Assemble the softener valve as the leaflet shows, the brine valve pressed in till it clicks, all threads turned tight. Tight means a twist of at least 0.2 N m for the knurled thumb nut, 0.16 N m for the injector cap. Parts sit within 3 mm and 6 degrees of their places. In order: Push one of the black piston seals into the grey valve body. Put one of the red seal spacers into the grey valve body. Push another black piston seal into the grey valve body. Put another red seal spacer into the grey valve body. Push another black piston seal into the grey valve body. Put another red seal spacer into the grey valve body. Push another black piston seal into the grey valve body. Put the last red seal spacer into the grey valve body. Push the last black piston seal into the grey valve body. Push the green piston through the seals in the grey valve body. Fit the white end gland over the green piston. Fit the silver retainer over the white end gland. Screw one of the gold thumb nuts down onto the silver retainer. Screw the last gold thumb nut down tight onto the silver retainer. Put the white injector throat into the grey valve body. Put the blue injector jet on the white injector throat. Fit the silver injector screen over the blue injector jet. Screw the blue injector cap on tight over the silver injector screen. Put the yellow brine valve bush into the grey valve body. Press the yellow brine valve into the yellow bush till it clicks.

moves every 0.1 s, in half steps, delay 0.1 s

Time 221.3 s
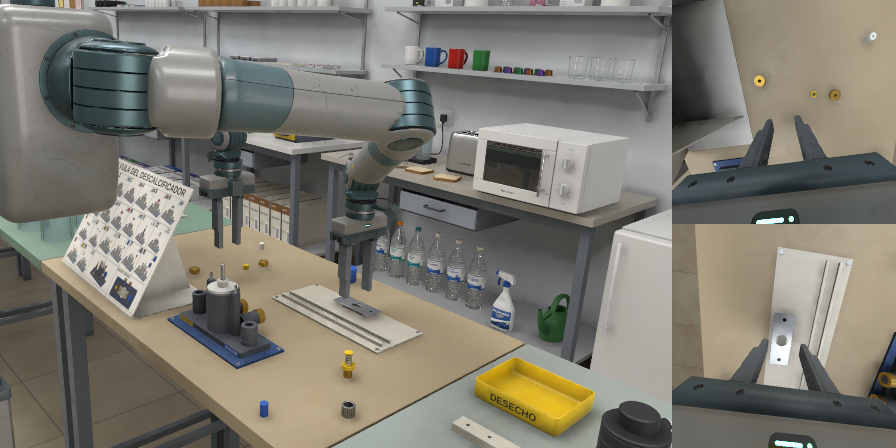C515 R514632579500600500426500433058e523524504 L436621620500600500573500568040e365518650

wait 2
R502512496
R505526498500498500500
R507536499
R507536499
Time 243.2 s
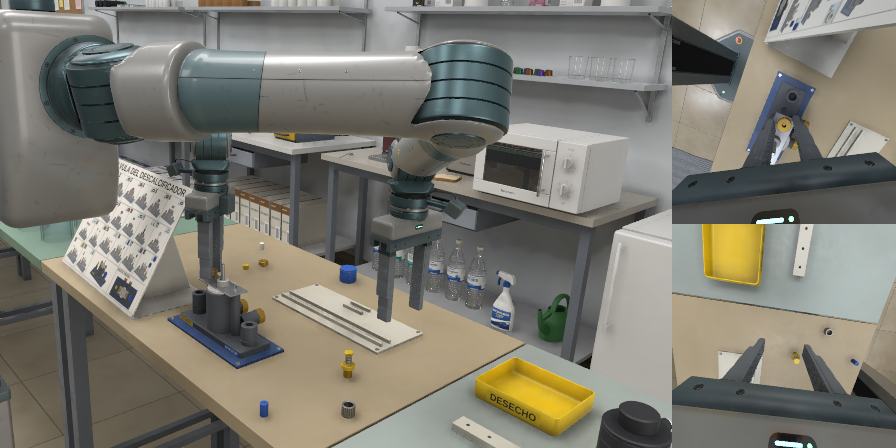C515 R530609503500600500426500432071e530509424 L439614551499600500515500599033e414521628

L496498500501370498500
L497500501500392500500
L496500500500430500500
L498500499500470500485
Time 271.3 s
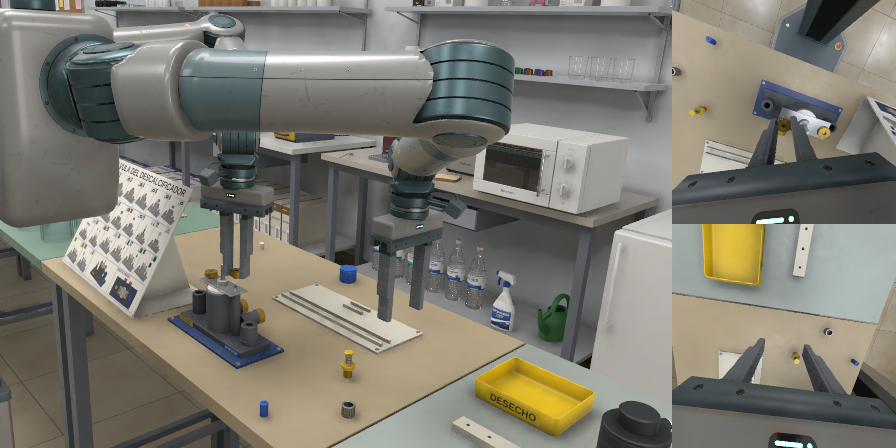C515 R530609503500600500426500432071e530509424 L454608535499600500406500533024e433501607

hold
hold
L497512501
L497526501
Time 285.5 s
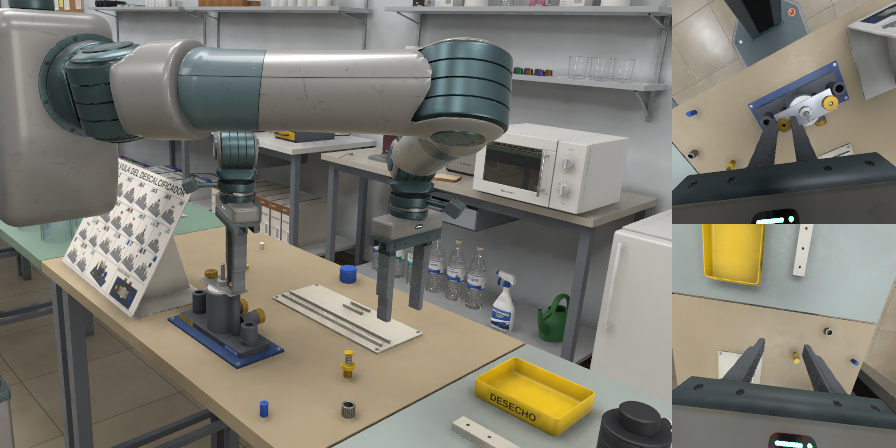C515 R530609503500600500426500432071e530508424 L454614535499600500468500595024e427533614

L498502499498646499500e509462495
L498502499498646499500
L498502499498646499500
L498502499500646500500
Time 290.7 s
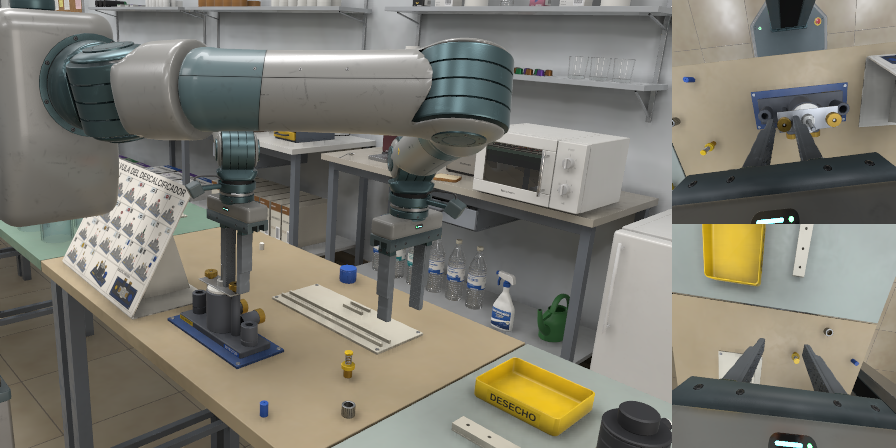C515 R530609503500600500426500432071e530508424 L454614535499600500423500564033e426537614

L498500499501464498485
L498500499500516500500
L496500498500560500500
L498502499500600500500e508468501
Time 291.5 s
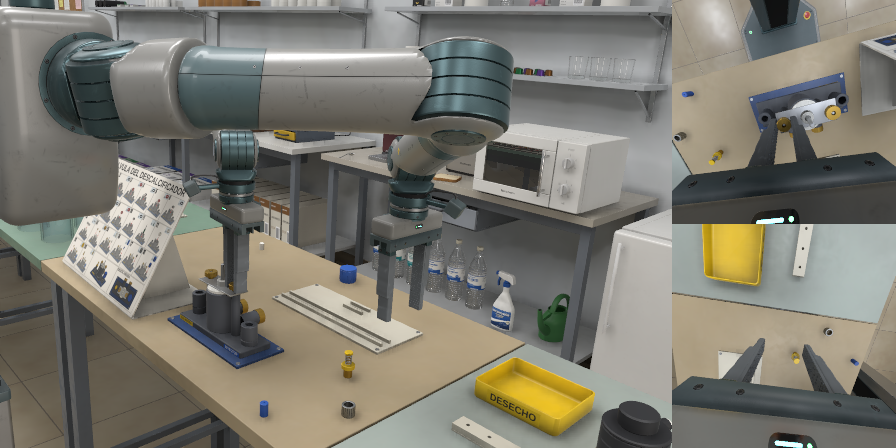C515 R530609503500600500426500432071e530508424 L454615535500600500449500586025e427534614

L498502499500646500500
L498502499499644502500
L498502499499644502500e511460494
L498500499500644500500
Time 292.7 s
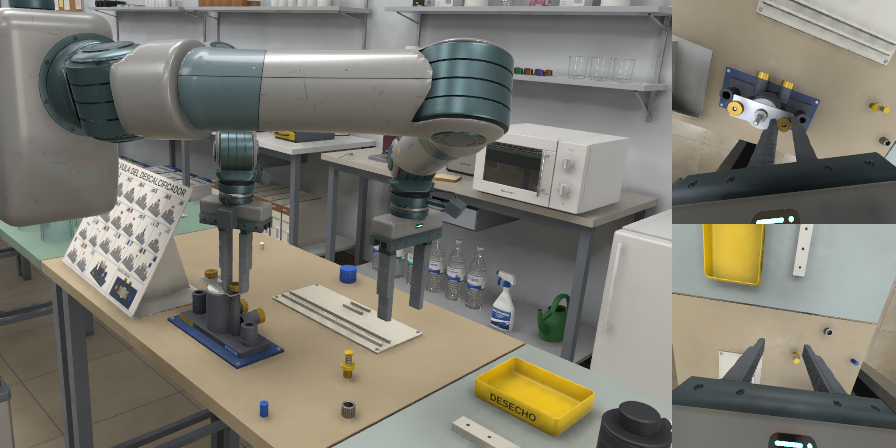C515 R530609503500600500426500432071e530508424 L454615535500600500590500457024e432515610

L500500500500646500500e507474488
L500500500500646500500
L500500500500644500500e509472484
L500500500500644500500
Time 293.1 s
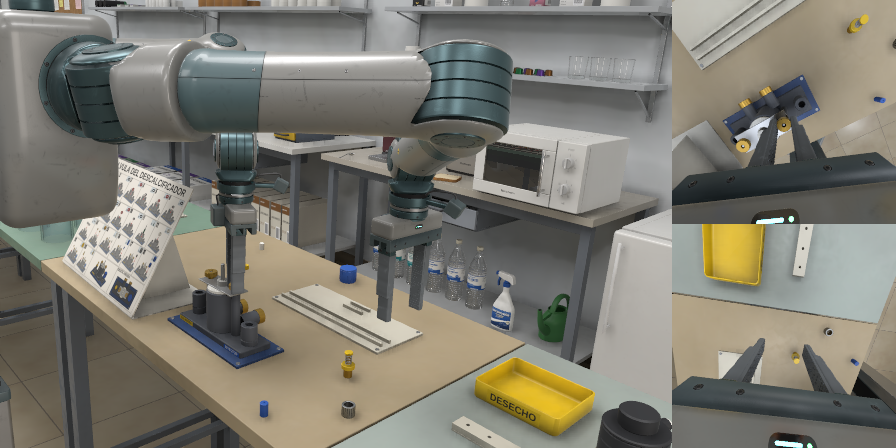C515 R530609503500600500426500432071e530509424 L454615535499600500526500404024e433510608

L500500500498644499500e508468486
L500500500498644499500
L498500499498632499500
L499500497498616499500
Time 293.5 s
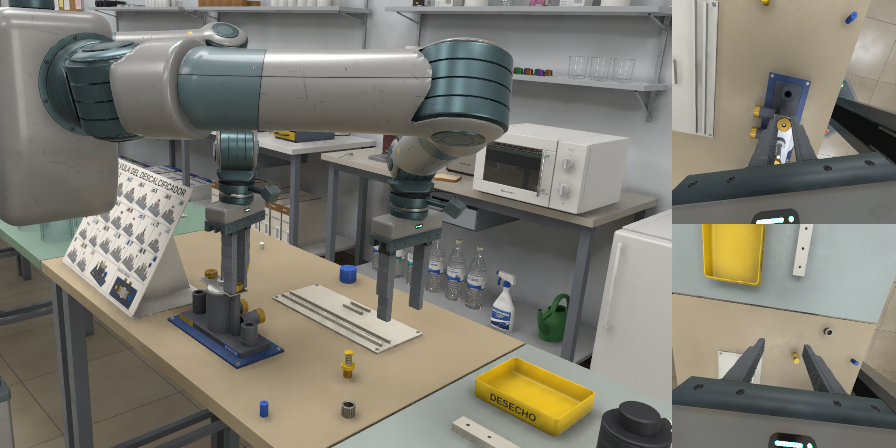C515 R530609503500600500426500432071e530508424 L454615535499600500445500416024e435505606

L499500497500580500500
hold
hold
hold
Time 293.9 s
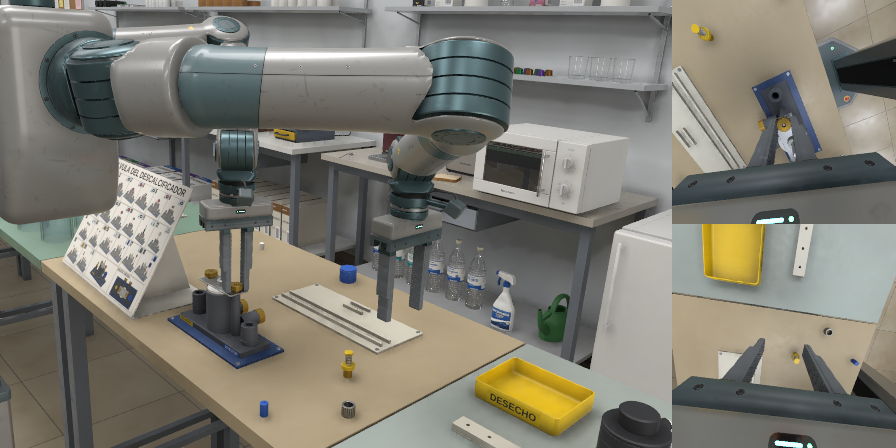C515 R530609503500600500426500432071e530508424 L454615535499600501410499456024e436502604

L499500497499500497500
hold
hold
L499498497498468499510
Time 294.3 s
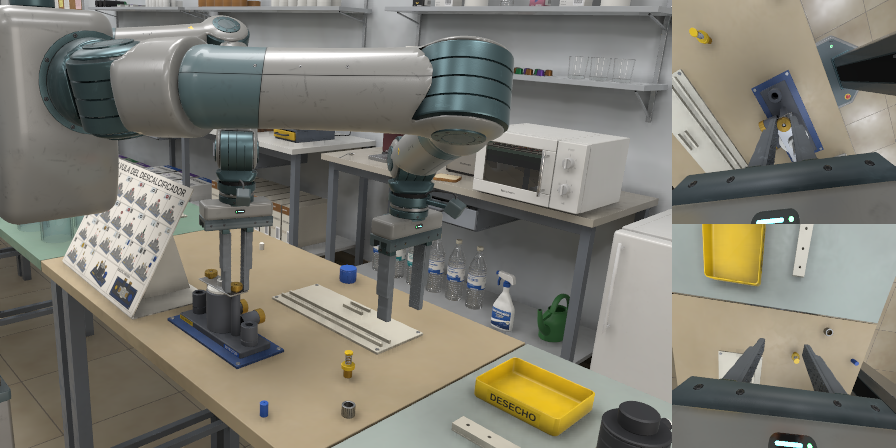C515 R530609503500600500426500432071e530508424 L454615535499600501409500458024e436502604

L499498497500432500509
L497496501500394500500e494518508
L497496501501374498500
L496498500501362498500
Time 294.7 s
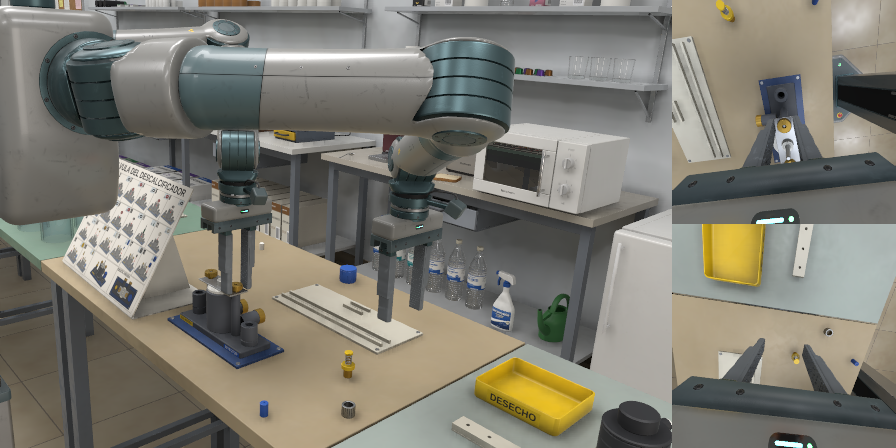C515 R530609503500600500426500432071e530508424 L454615535499600500433500425033e435504605

L496498500501358498500
L496500500500356500500e494526513
L497498501500356500500
L498498499500356500500
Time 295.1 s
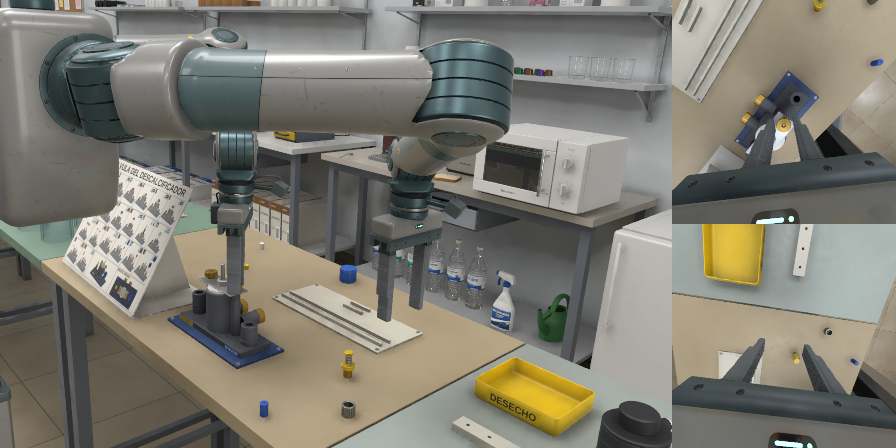C515 R530609503500600500426500432071e530509424 L454615535500600500510500401033e434508607

L498500499500356500500
L498500499501358498500e493530510
L496500500501358498500
L496498500501358498500
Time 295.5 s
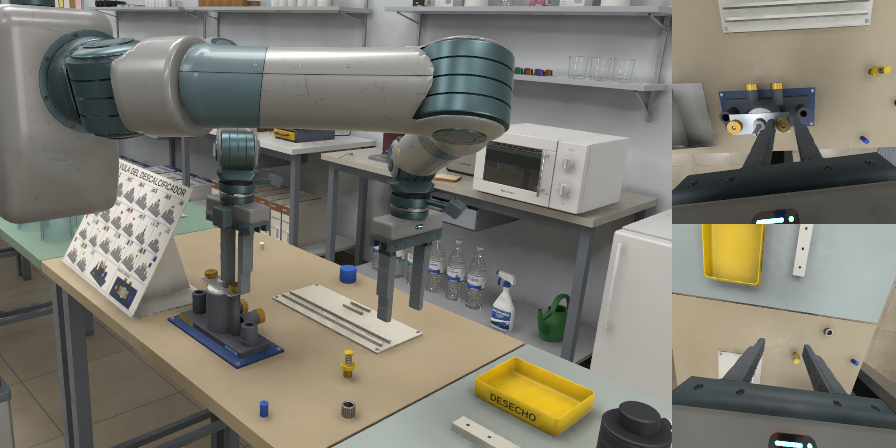C515 R530609503500600500426500432071e530508424 L454615535500600500581500442033e433513609

L496498500500356500500e490532513
L497498501500356500500
L498498499500356500500
L496498498500356500500
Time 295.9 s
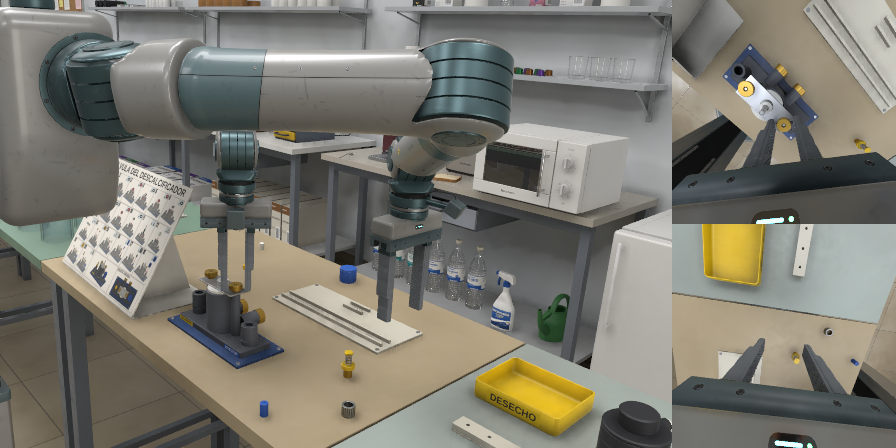C515 R530609503500600500426500432071e530508424 L454615535499600500598501522033e431518611

L498498499501356498500e489538510
L497500501501356498500
L497498501501356498500e491532507
L496500500500356500500
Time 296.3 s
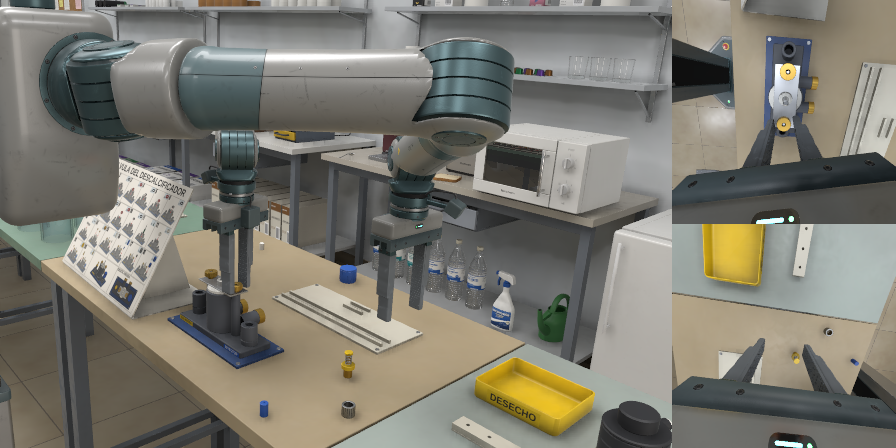C515 R530609503500600500426500432071e530508424 L454615535500600500548500588033e429525613

L497498501500358500500
L496500498500358500500
L497498501502354501500e490540502
L496500500502354501500
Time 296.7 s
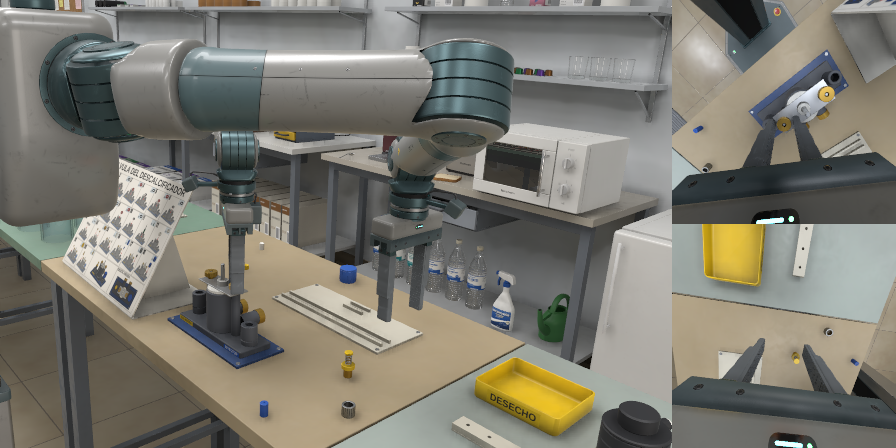C515 R530609503500600500426500432071e530509424 L454615535500600500467500594033e427531614

L497498501503366499500
L496500498501390498482
L498498499501428498500
hold
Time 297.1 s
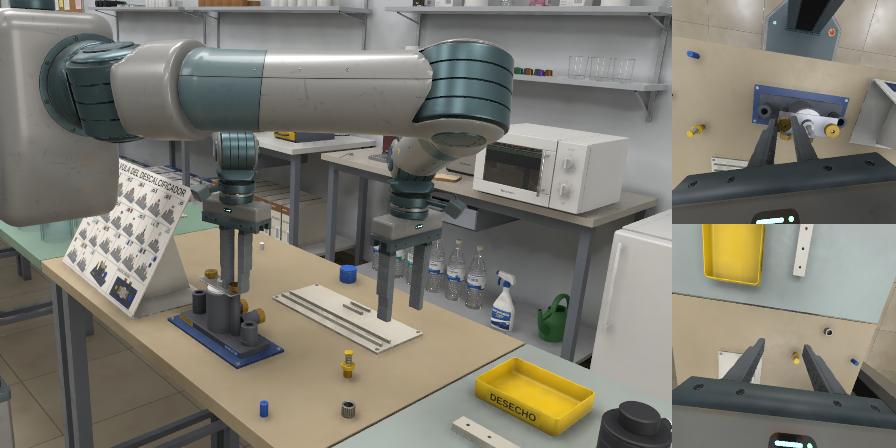C515 R530609503500600500426500432071e530509424 L454615535500600500411500546024e426538614

hold
L498498499500504500500
L498500499500532500500e504484500
L498502499500566500500
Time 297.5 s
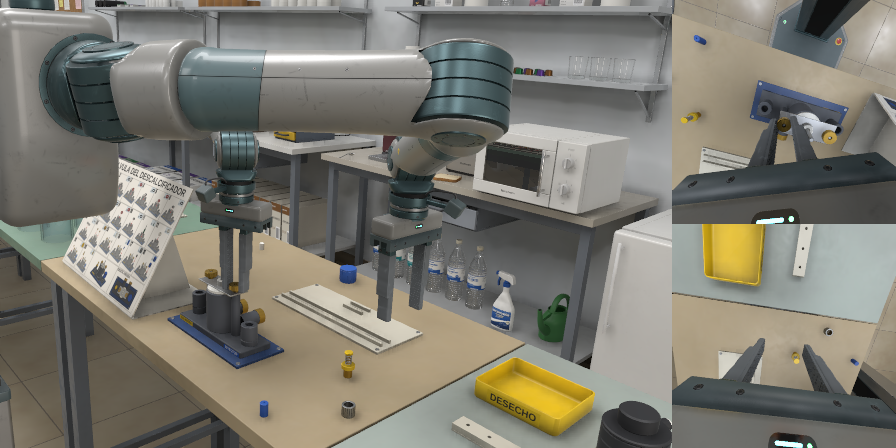C515 R530609503500600500426500432071e530509424 L454615535500600500408499539024e425540614

L498504499500604500500
L498506499500630500500
L498506499500642500500e512460498
L498506499500646500500
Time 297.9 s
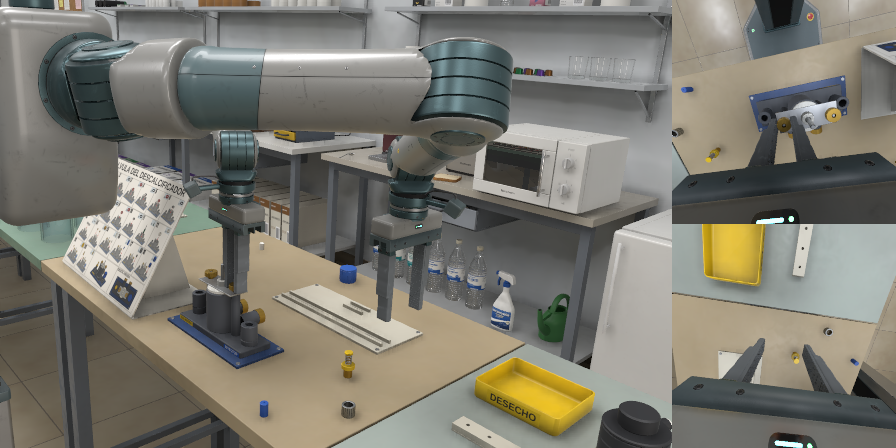C515 R530609503500600500426500432071e530508424 L454615535500600501445499584024e427535614

L498506499499646502500
L498506499499646502500
L498506499497646501500e509464493
L498504499498646499500
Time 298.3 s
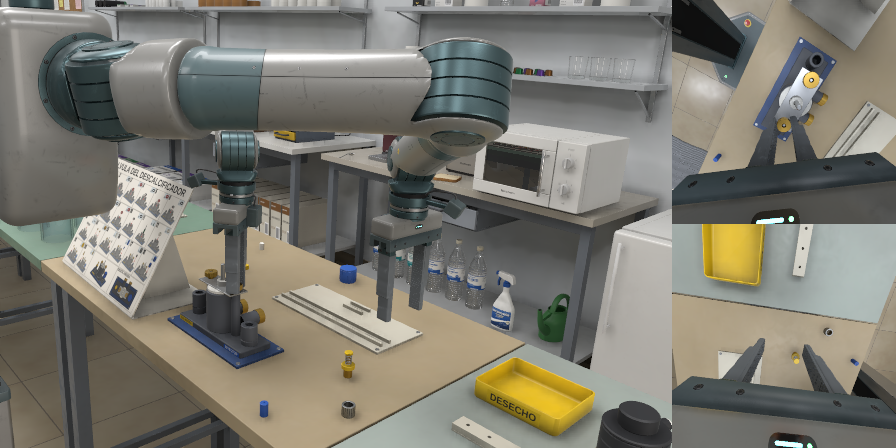C515 R530609503500600500426500432071e530509424 L454615535499600501527500596024e429528613

L498504499498646499500
L498504499498646499500
L498504499498644499500e510466491
Re500504500 L498504499500644500500
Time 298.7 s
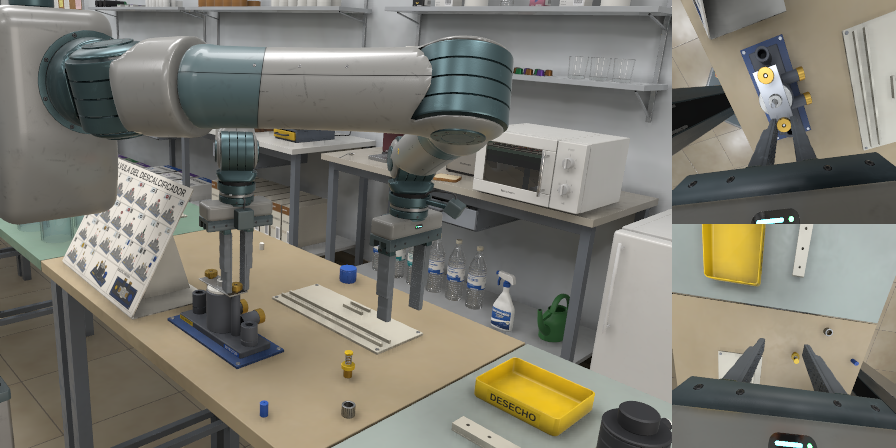C515 R530609503500600500426500432071e530508424 L454615535499600500590500544024e431521612

L498504499500646500500
L498504499500646500500
L498504499498646499500
L497504501498646499500e507472490
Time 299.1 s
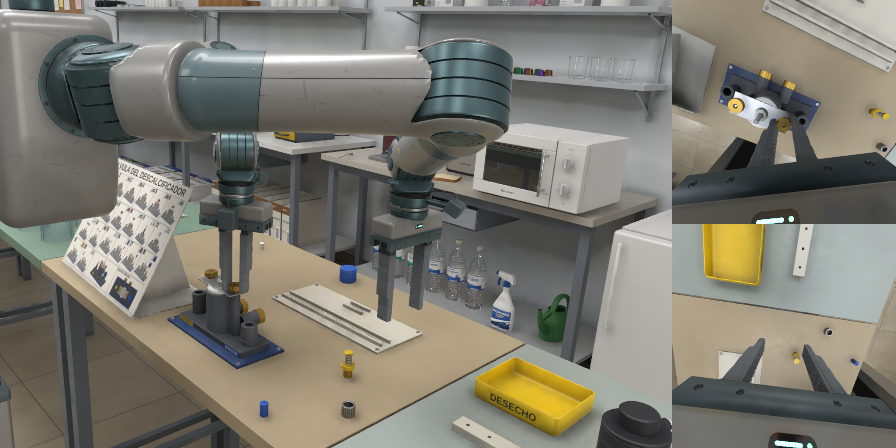C515 R530609503500600500426500432071e530509424 L454615535499600500593501462024e432515610

L499504502498648499500
L500502500500648500500
L498500499500646500500
L498500499500646500500e510472482
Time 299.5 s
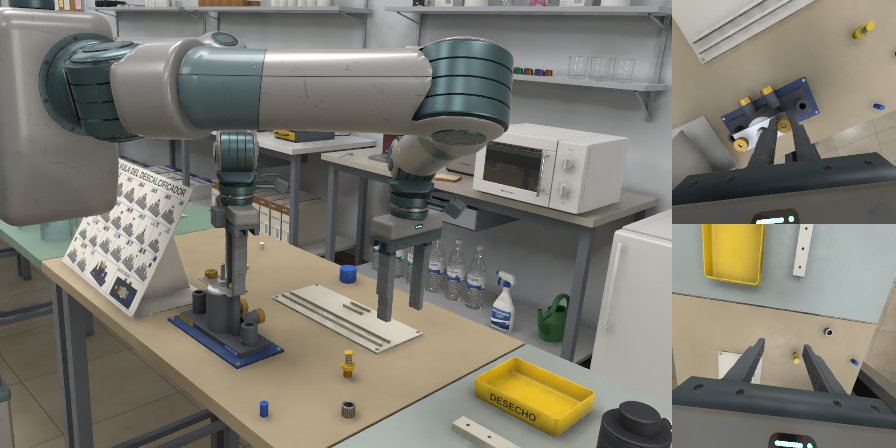C515 R530609503500600500426500432071e530508424 L454616535499600500533500406026e433510608

L498500499500646500500
L496500498500646500500
L496498500500644500500e506474485
L496498500500630500500
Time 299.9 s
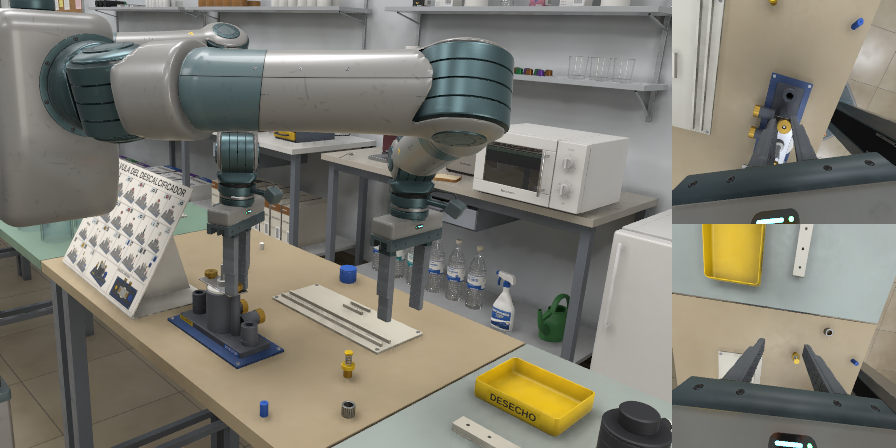C515 R530609503500600500426500432071e530508424 L454616535499600500451500413025e435506606

L496498500500612500500
L498498499500572500500
L497498501500536500500
hold
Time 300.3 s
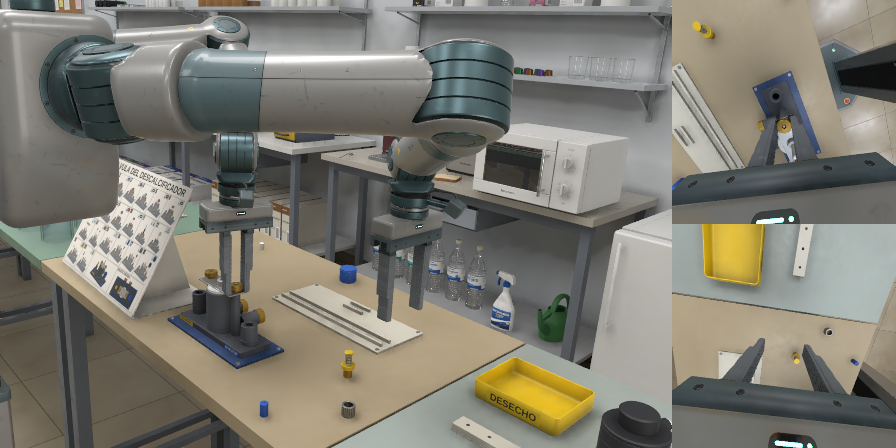C515 R530609503500600500426500432071e530509424 L454616535499600500411500454025e436502604

hold
hold
L497498501500502500514
hold
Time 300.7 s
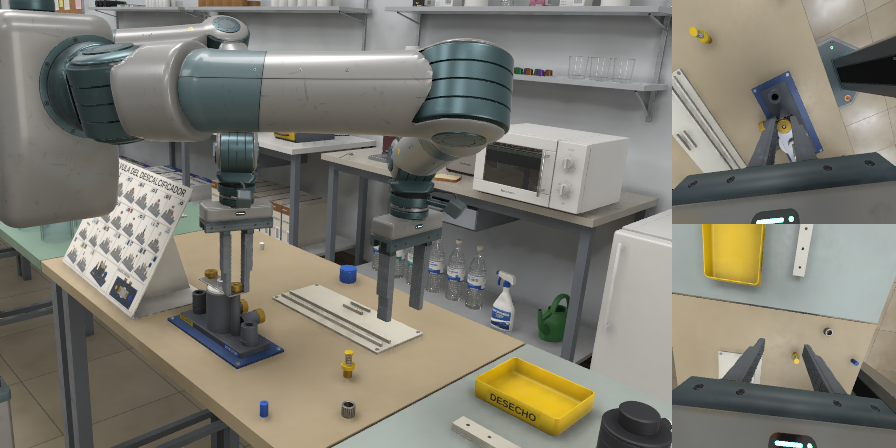C515 R530609503500600500426500432071e530509424 L454616535499600500410500457027e436502604

hold
hold
L496496498
L496480500501496498500
L495460502501488498500e492468503
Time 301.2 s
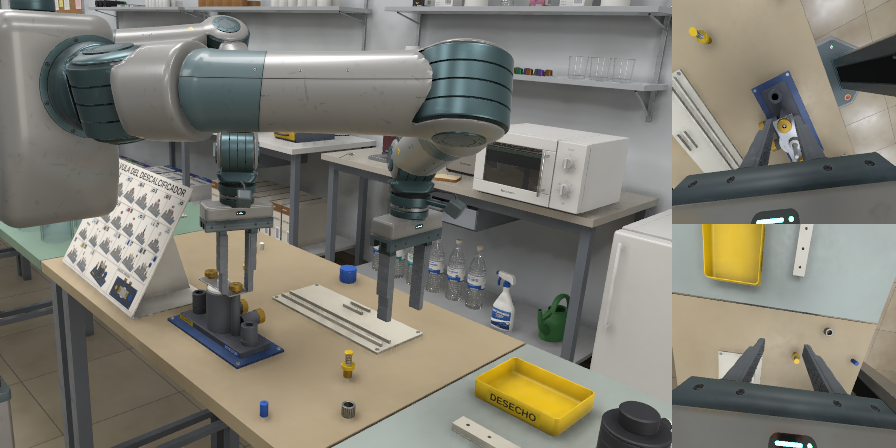C515 R530609503500600500426500432071e530509424 L454615535499600500410499457038e436502604

L491444507500462500500e485458509
L487442510500434500500e480458522
L482454516500404500500e476470525
L481466520500386500500
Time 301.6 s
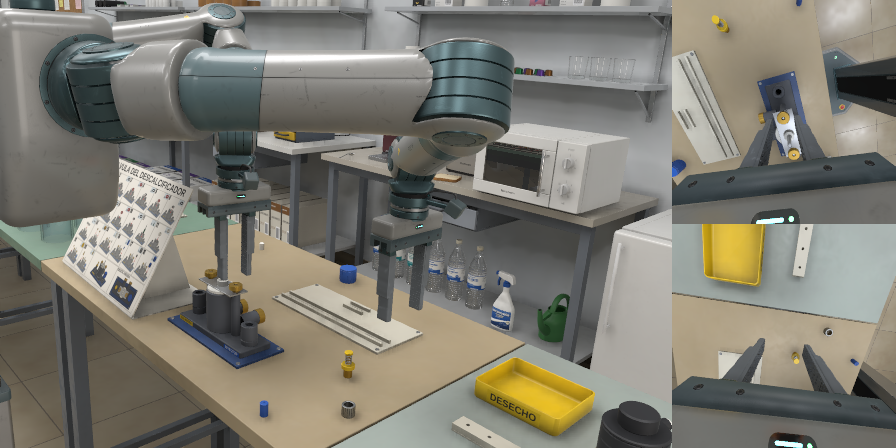C515 R530609503500600500426500432071e530508424 L453607536500600500423500436038e434496605

L478478521500374500500
L478482521500370500500
L478488521500370500500e480498526
L478490521500370500500
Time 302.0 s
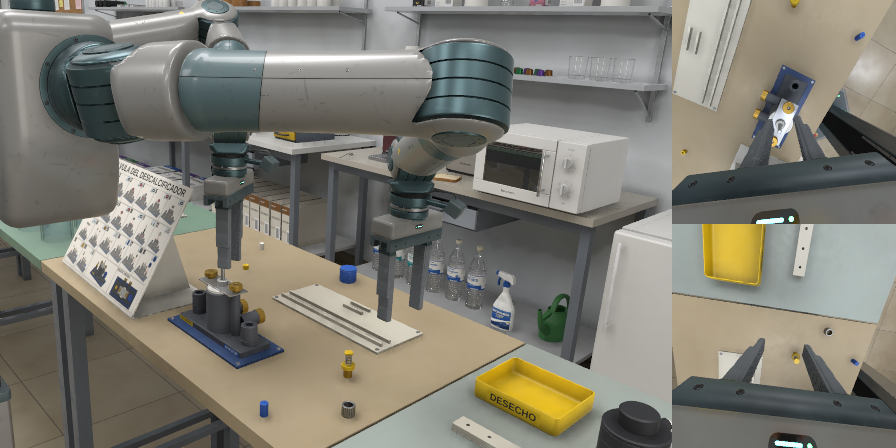C515 R530609503500600500426500432071e530508424 L450603540500600500485500401038e429494610

L478492521500370500500
L476492520500370500500
L478494521500370500500e478506525
L478494521500370500500e479504524
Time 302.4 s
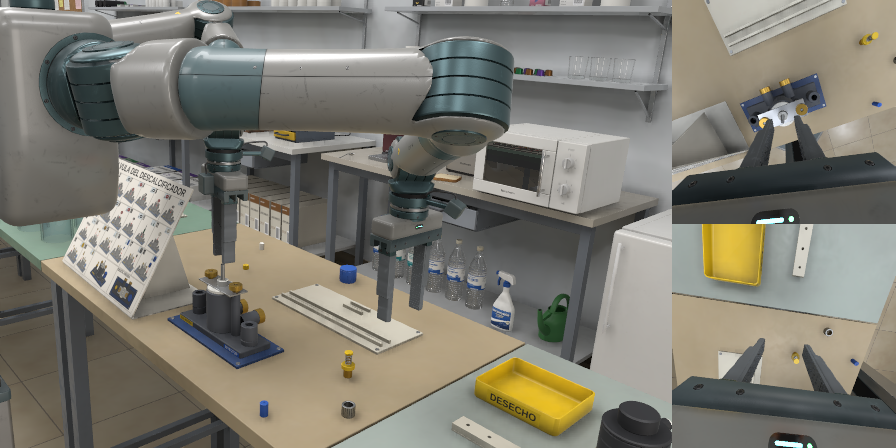C515 R530609503500600500426500432071e530508424 L447602543500600500558500418038e426494614

L478496521502370501500e481506524
L476498520502370501500e481512524
L476502520500370500500e478518525
L476506520500370500500e477522527
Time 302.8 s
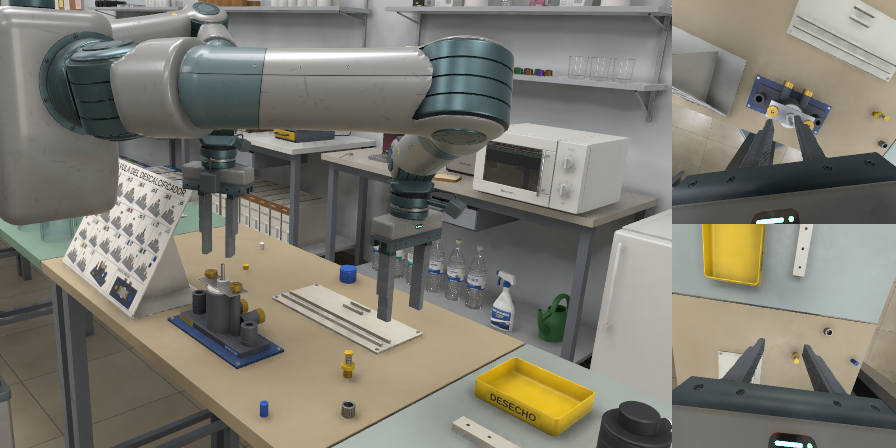C515 R530609503500600500426500432071e530508424 L443601547499600500598501481038e422495618

L478512521501376498500e477528529
L481520520500384500500e482534523
L483532514500410500500e488542519
L487538510500436500500e495542511
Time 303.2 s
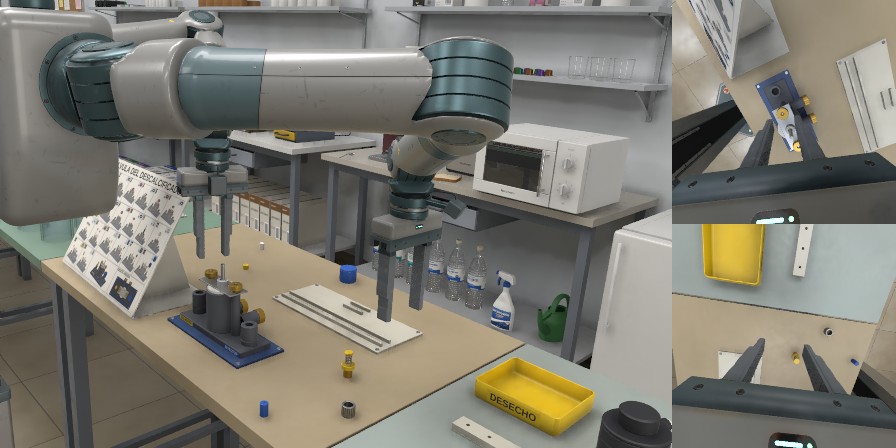C515 R530609503500600500426500432071e530508424 L440604550500600500586500551038e419499623

L491530505500466500500e498536506
L495516502
L497504501
hold
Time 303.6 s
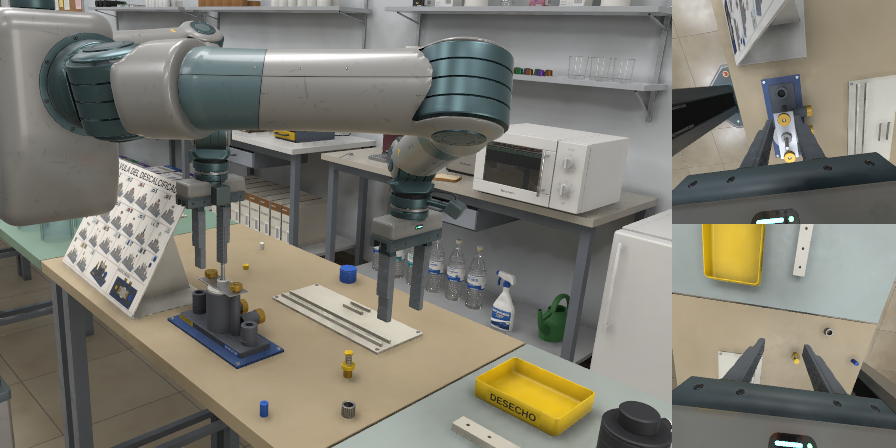C515 R530609503500600500426500432071e530508424 L439609551499600500573501568038e418505625

hold
L496514500
L495528502501500498500
L495534502
L497528503501500498478
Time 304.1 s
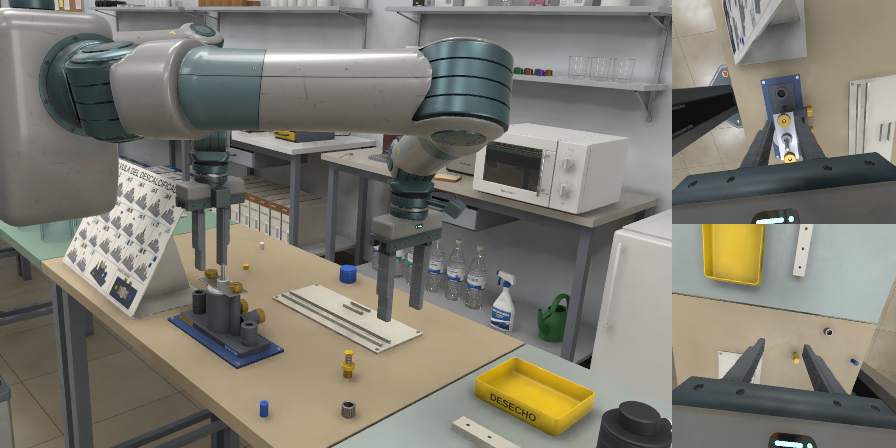C515 R530609503500600500426500432071e530508424 L439611551499600500574501568038e418507625

L497516501
hold
hold
L498510499500506500500
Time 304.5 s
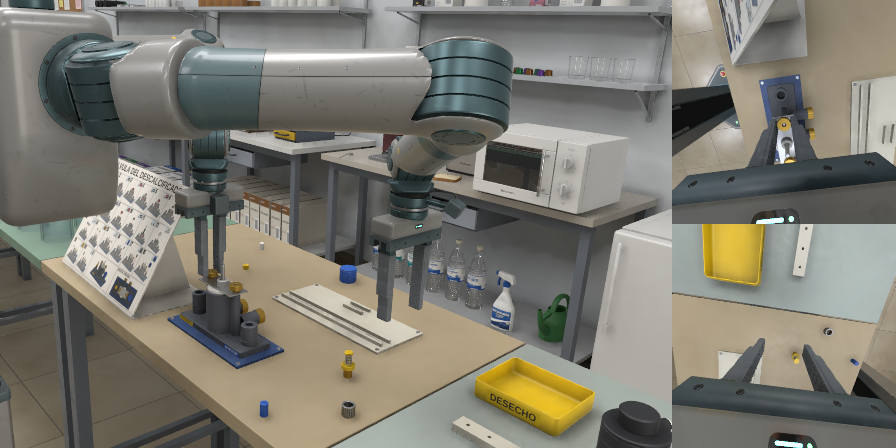C515 R530609503500600500426500432071e530508424 L439613552500600500574500568024e418509625

L498510499500532500490
L498512499500566500500e512486488
L498512499500604500500e517472481
L497512501500632500500e519466476
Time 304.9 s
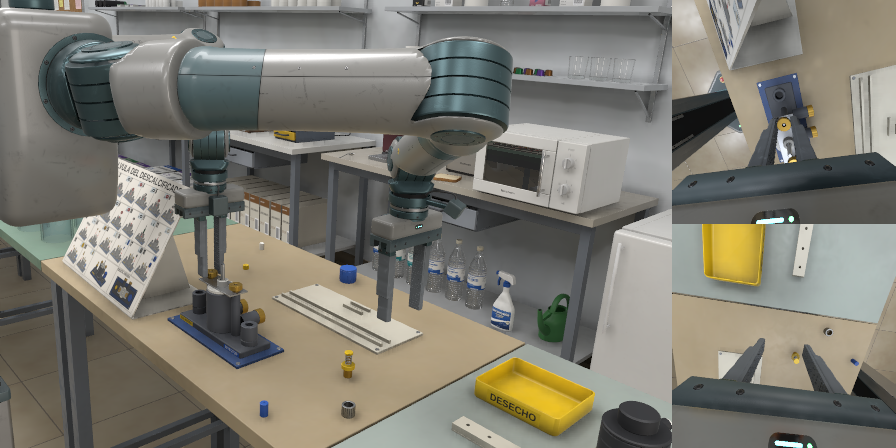C515 R530609503500600500426500432071e530508424 L439614552500600500583500556025e419509624

L497510501502646501500e522458475
L497506501500652500500e522456470
L497504501500654500500
L497502501500654500500
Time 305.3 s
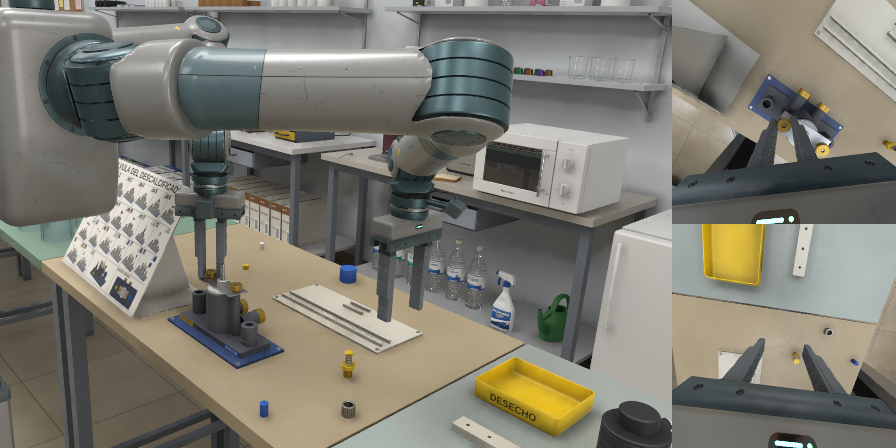C515 R530609503500600500426500432071e530508424 L439615551500600500598500481026e422502620

L496500500500652500500e520454465
L496500500502654501500
L496500500502652501500e523446456
L496498500502650501500
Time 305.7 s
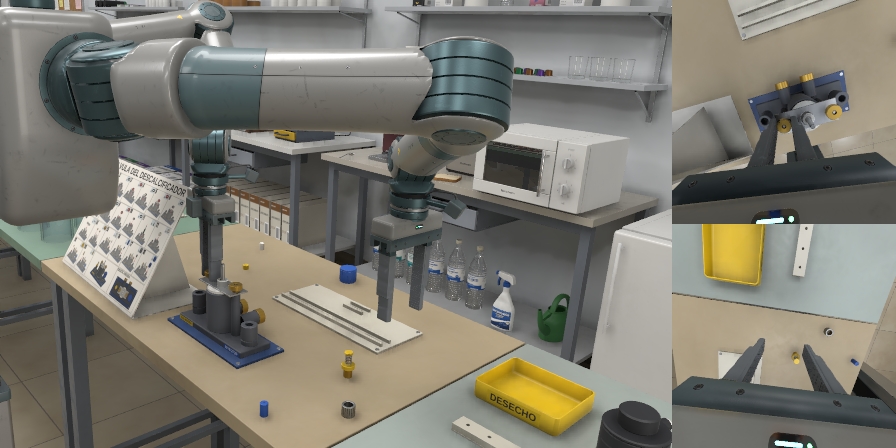C515 R530609503500600500426500432071e530508424 L439616551500600500547500412026e425494615

L497498501500636500500e503492493
L497498501500614500500e490524518
L497498501500574500500
hold
